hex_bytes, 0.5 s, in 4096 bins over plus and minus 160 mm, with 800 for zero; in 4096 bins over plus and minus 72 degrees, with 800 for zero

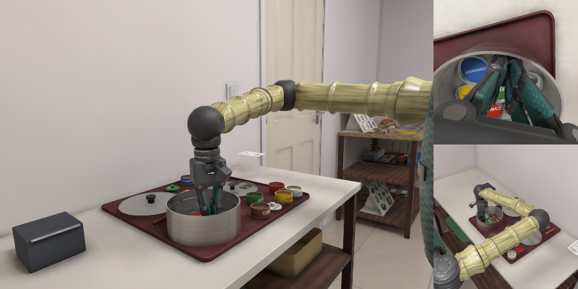R -27 297 676, 1 100 0, -95 1 -30, 9. Base. Camera 361, -1 17 99, 100 4 0

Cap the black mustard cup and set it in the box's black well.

8017FD812800800800C97800800800
